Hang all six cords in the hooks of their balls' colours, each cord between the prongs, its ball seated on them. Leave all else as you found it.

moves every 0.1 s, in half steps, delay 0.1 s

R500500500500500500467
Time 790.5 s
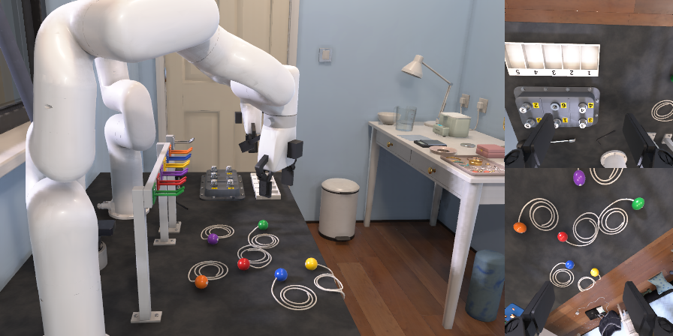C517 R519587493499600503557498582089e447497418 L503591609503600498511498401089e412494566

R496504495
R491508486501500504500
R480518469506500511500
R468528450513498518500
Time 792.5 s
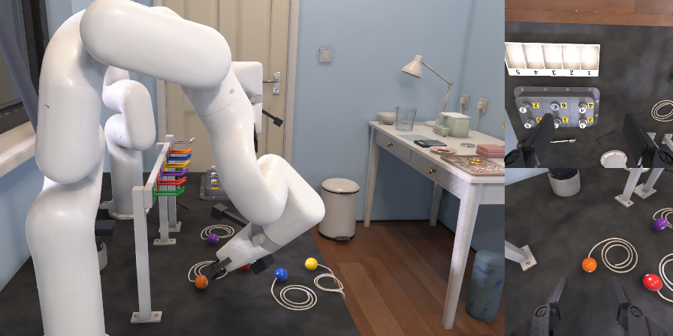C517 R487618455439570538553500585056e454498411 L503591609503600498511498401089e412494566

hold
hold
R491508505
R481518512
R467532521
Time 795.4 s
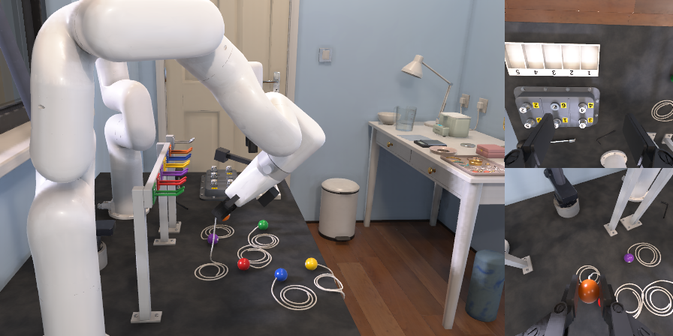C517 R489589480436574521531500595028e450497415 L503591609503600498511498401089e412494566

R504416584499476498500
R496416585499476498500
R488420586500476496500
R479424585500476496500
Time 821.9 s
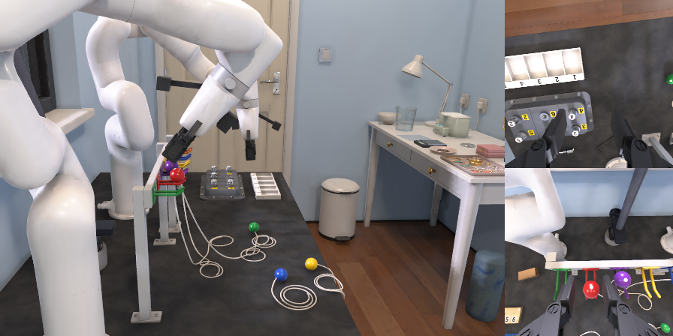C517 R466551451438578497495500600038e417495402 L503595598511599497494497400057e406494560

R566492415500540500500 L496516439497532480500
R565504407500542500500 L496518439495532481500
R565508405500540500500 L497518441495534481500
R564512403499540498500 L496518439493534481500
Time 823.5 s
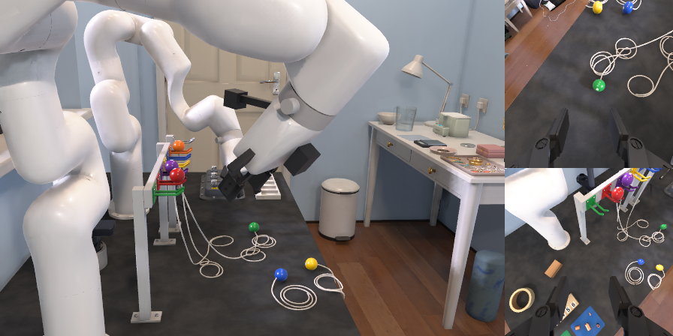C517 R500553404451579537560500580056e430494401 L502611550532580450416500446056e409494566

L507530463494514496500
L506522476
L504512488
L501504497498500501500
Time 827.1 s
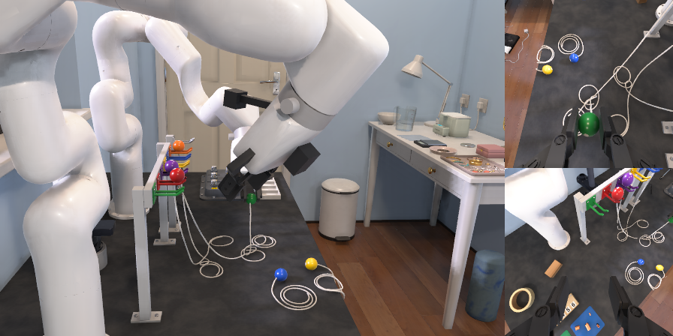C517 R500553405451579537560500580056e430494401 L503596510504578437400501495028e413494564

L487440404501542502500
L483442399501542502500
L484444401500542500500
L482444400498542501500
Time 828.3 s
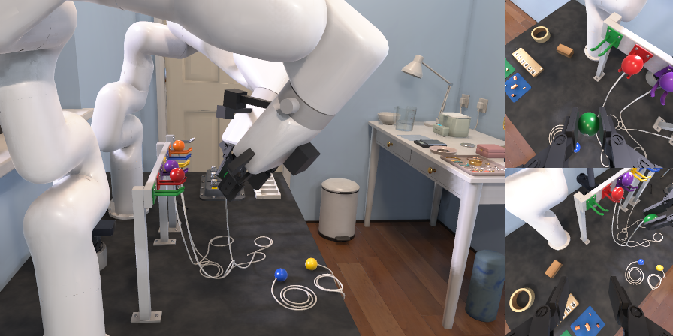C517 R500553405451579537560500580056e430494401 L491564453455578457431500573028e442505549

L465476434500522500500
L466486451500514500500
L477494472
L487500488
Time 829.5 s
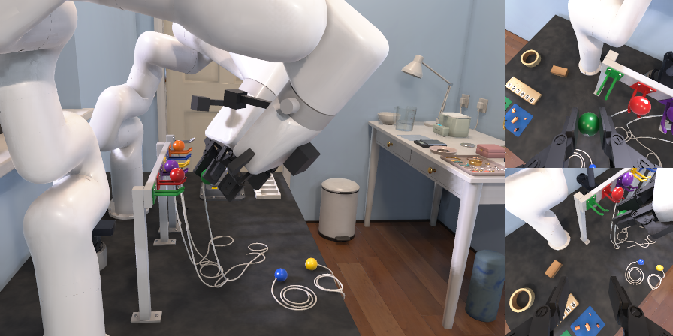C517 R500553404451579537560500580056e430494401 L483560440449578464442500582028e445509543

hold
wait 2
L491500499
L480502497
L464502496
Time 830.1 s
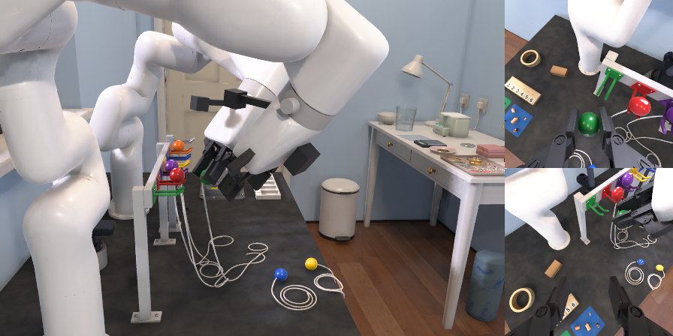C517 R500553405451579537560500580056e430494401 L482560440449578463442500582028e445509543

L456502497
L454502496
L456504495
L460508496
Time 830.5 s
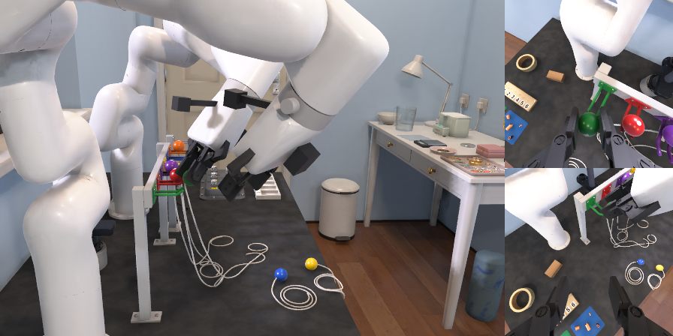C517 R500553405451579537560500580056e430494401 L474560439449578463442500582028e440506545

L464506496
L473510497
L482514498
L491514499
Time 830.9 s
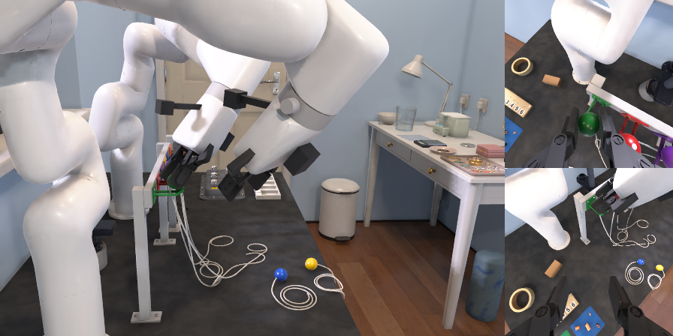C517 R500553405451579537560500580056e430494401 L467563438449578464442500582028e436503546

hold
hold
hold
L500500500500500500510
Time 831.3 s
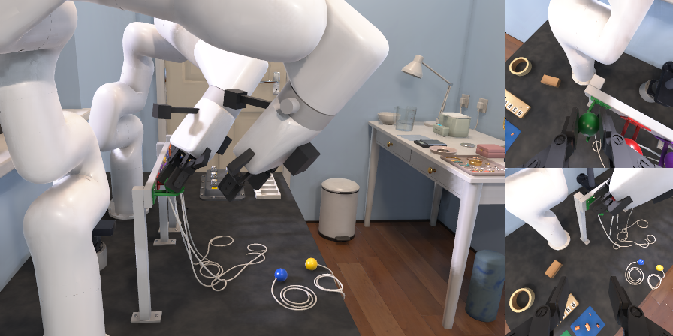C517 R500553405451579537560500580056e430494401 L466563438449578464442500582028e436503547

hold
hold
hold
hold
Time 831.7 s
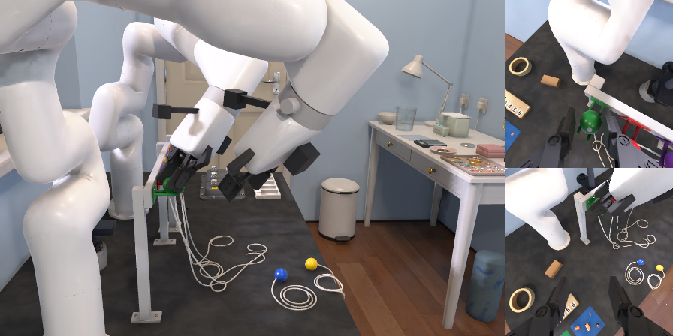C517 R500553405451579537560500580056e430494401 L466563438449578464442500582038e436503547

hold
hold
hold
hold
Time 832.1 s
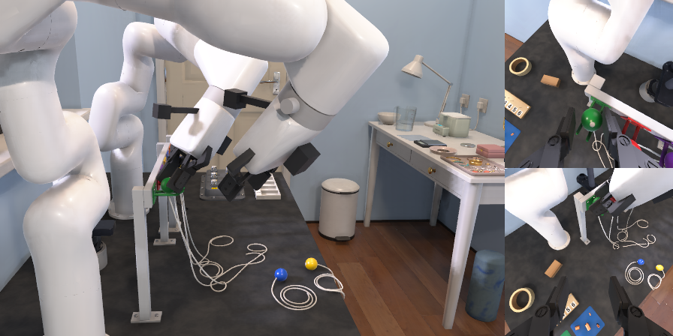C517 R500553405451579537560500580056e430494401 L466563438449578464442500582038e436503547

hold
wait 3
L502492499
L504480500
L514452503
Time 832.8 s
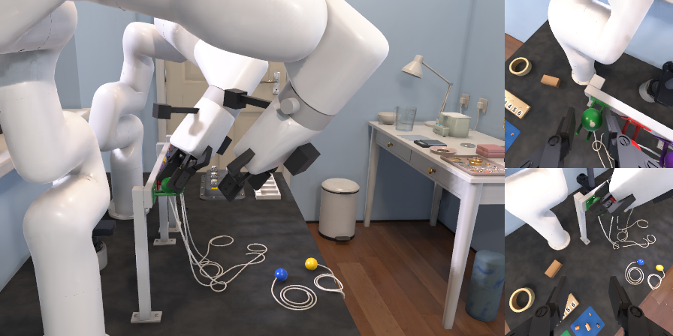C517 R500553405451579537560500580056e430494401 L466562438449578464442500582038e436503546

L528436511500498500518
L556460530500492500500
L577510550501488502500
L587550561500482504500
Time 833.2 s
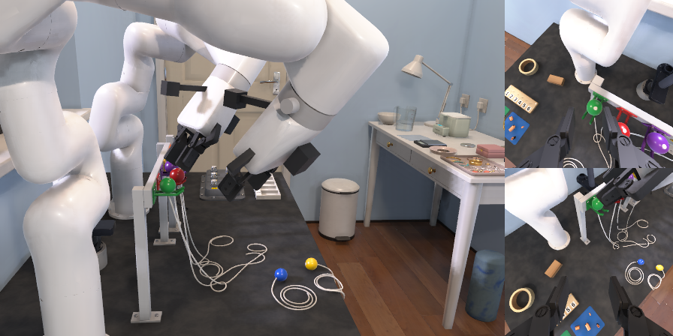C517 R500553405451579537560500580056e430494401 L472553440450578462441501581041e437503547

L581562561497480503500
L576570559497480503500
L575574562499480503500
L575576562499480503500
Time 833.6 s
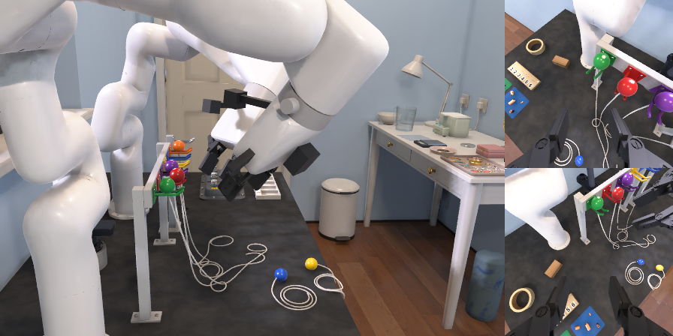C517 R500553404451579537560500580056e430494401 L490566454454576454430500571056e440503552

L571576559498480501500
L571578557498480501500
L571582559499480503500
L569582557498480501500
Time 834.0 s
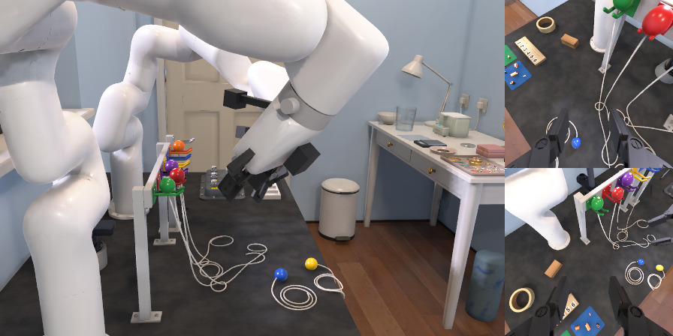C517 R500553405451579537560500580056e430494401 L504582466460575448421500561056e445505555

L567582554498480501500
L565586553498478501500
L566590550498478501500
L557588538498480501500
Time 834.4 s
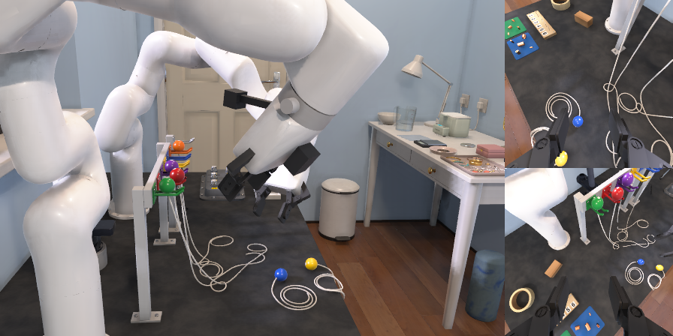C517 R500553405451579537560500580056e430494401 L516596475466574442414499551056e451509557

L547584529498484501500
L532572516497488499500
L518556502
L505534492
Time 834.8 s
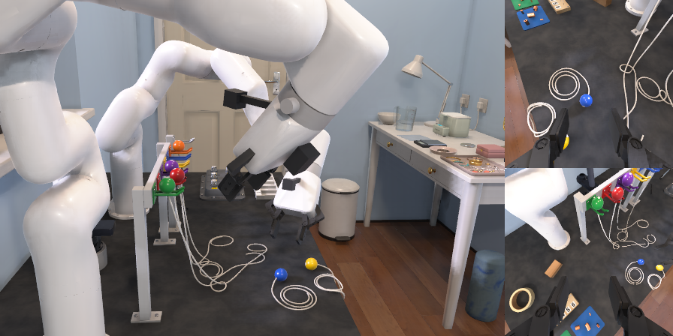C517 R500553405451579537560500580056e430494401 L526613482472573438409499541056e459516558

L501516491500498500500
hold
hold
hold
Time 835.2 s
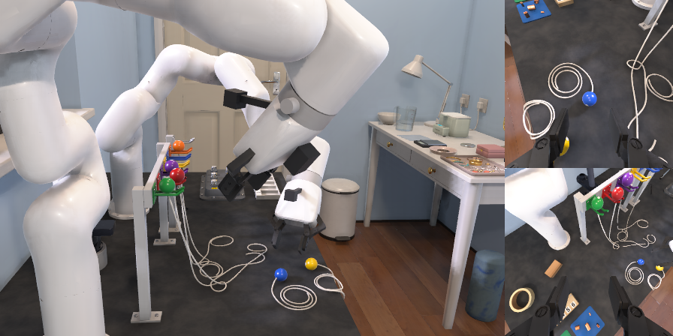C517 R500553405451579537560500580056e430494401 L526618481473573437408500539056e461518558

hold
L496510491
L491520482
L484536468
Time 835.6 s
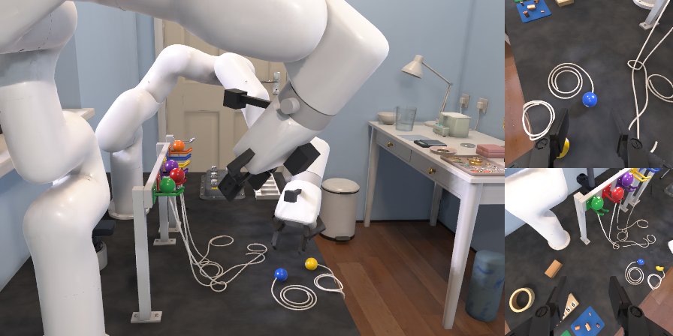C517 R500553405451579537560500580056e430494401 L526620479473573437408500540056e461519557

L484542463
L482544464
L487534471499500498466
L492520479
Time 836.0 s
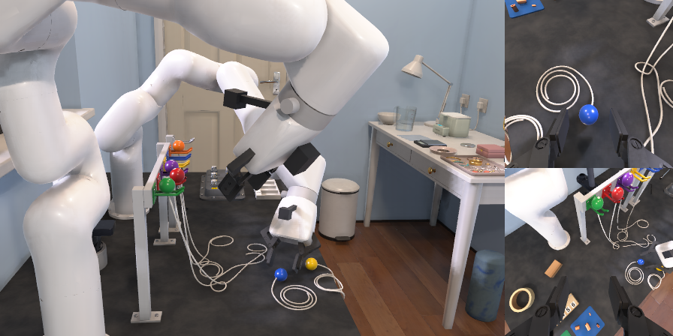C517 R500553405451579537560500580056e430494401 L523627472473573437408500540056e464523554

L496512489
hold
L499502498
hold
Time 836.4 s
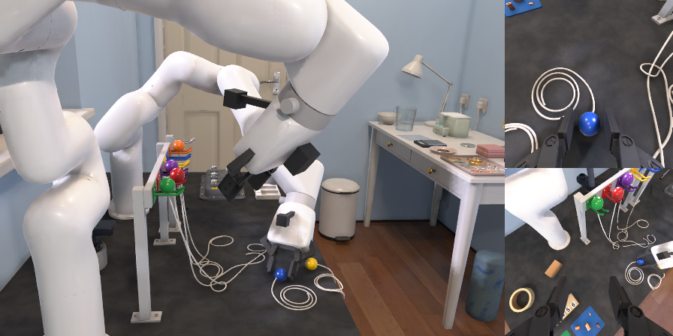C517 R500553404451579537560500580056e430494401 L522629471473573437408500540034e464523553

hold
hold
hold
hold
L501492504500500500490
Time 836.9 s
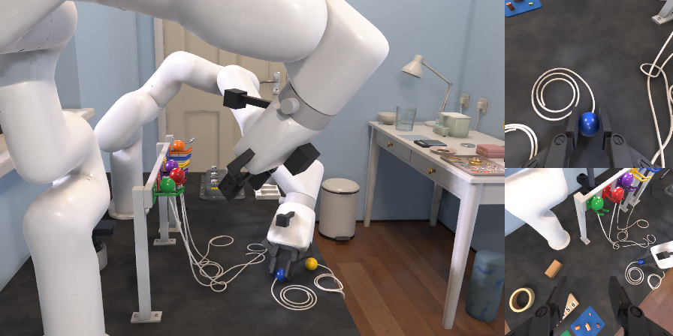C517 R500553405451579537560500580056e430494401 L522629471473573437408500540028e464523553

L500480506
L497450516500502500500
L488424524502508499500
L472404534502518499500
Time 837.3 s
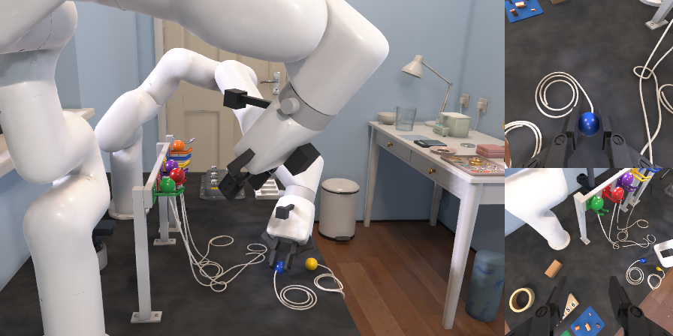C517 R500553405451579537560500580056e430494401 L521620474472573437409501541028e460518556

L454400537504528500500
L441400542504532500500
L439398542504534499500
L435402544502536499500
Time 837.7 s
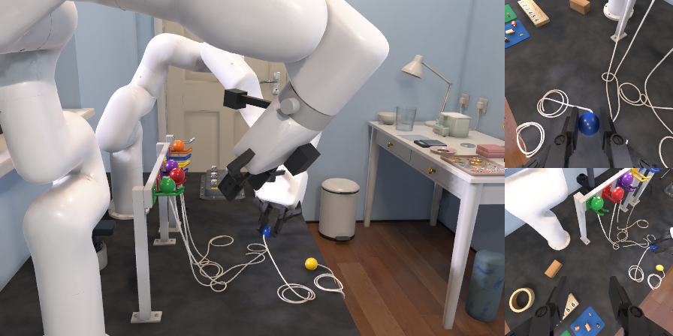C517 R500553405451579537560500580056e430494401 L512603480464575444417501555028e452510558

L435402544503536501500
L435404542503536501500
L435404542504536499500
L432404541504536499500
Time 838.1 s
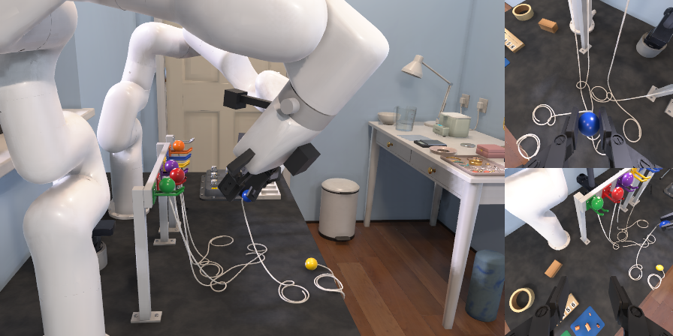C517 R500553405451579537560500580056e430494401 L500584489453576455432501573028e440502561

L432406541504534499500
L433414538503534501500
L436422535503530501500
L444442528503522501500
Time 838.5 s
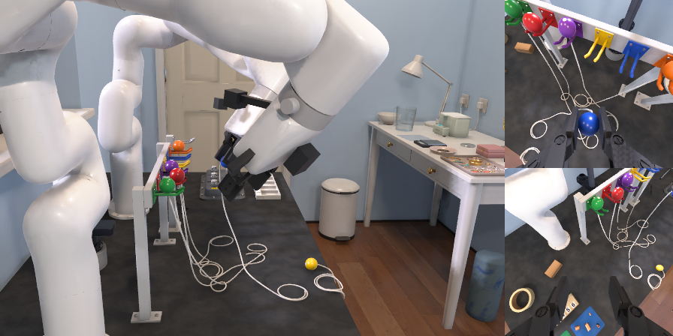C517 R500553405451579537560500580056e430494401 L485565497445578469452500588028e426496562

L454458520500514500500
L467480510501508502500
L482494504
L492500501
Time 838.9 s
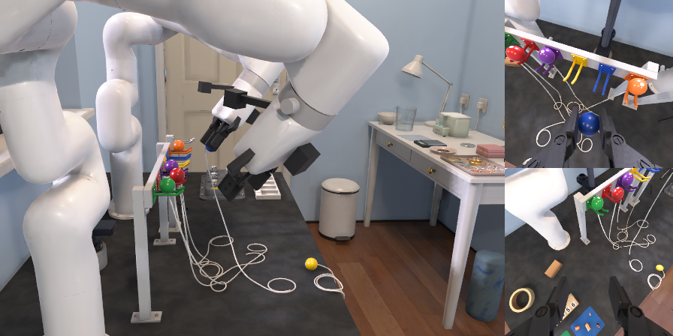C517 R500553405451579537560500580056e430494401 L478559500443578473457500590028e420495562

hold
hold
hold
hold
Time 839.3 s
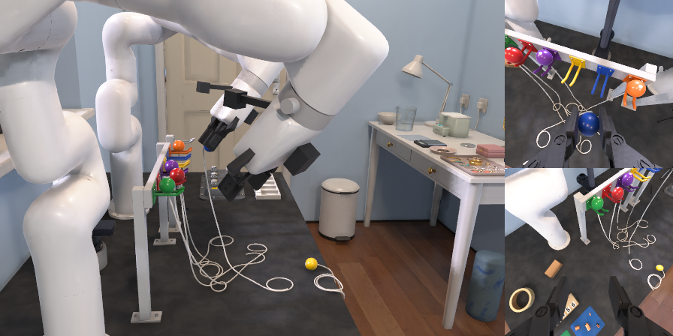C517 R500553405451579537560500580056e430494401 L477559500443578474458500591028e420495562

L493500498
L482500498
L467502497
L458502497
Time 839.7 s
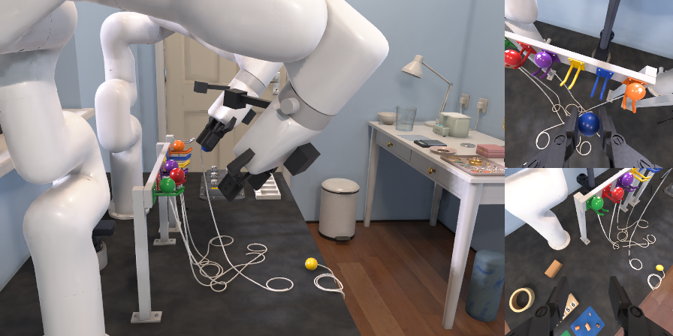C517 R500553405451579537560500580056e430494401 L475559499443578473458500591028e419495562

L454502496
L456502495
L460506496
L466510496
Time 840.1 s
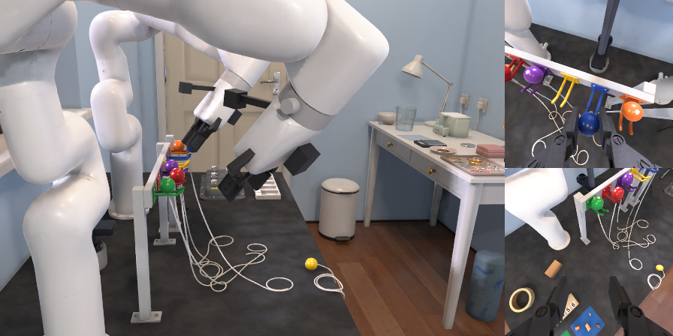C517 R500553405451579537560500580056e430494401 L466560498443578473458500591028e410494562

L477512496
L484514497
L493510498
L496508500
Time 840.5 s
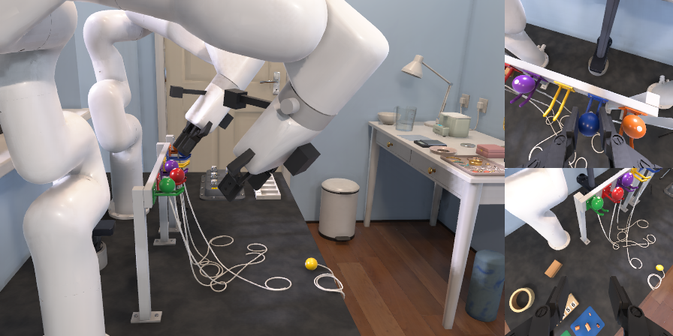C517 R500553405451579537560500580056e430494401 L462563498443578474458500591028e406494561

hold
hold
hold
L500498500500500500510
hold
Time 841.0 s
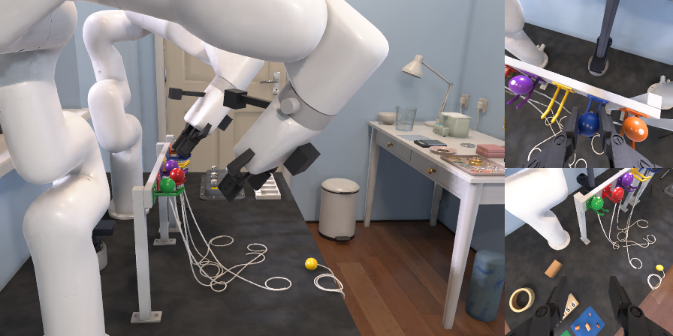C517 R500553405451579537560500580056e430494401 L462563498443578473458500591028e405494561

hold
hold
hold
hold
